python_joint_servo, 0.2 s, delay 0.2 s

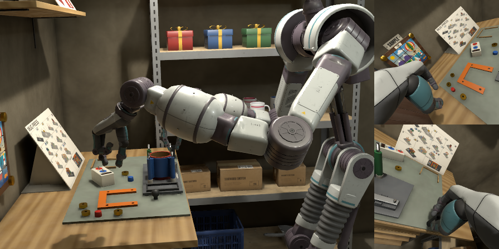R joints 10 30 3 118 17 -80 25, 575 -392 71, 0 0 -100, 97 -25 0, 11, tips 21 39 154, 34 70 155, 9 71 155. L joints 55 41 -30 90 55 -73 -2, 794 294 219, 0 0 -100, -90 44 0, 14, tips 21 -34 153, 23 -83 155, 9 -54 92. Torso joints 546. Base. Camera 656 1652 623, -7 -97 -22, -100 8 -3
right.servo_j([0.176, 0.527, 0.047, 2.058, 0.295, -1.391, 0.439])
right.gripper.move(0.011)
right.move_thumb(0.021, 0.039, 0.154)
right.move_index(0.034, 0.070, 0.155)
right.move_middle(0.009, 0.071, 0.155)
left.servo_j([0.962, 0.707, -0.529, 1.569, 0.954, -1.278, -0.031])
left.gripper.move(0.014)
left.move_thumb(0.021, -0.034, 0.153)
left.move_index(0.023, -0.083, 0.155)
left.move_middle(0.009, -0.054, 0.092)
torso.move(0.546)
base.move(0.000, 0.000, 0.000)

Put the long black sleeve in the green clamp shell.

right.servo_j([0.202, 0.538, 0.053, 2.091, 0.312, -1.449, 0.444])
right.gripper.move(0.000)
right.move_thumb(0.022, 0.046, 0.152)
right.move_index(0.033, 0.067, 0.154)
right.move_middle(0.009, 0.069, 0.154)
left.move_middle(0.008, -0.054, 0.092)
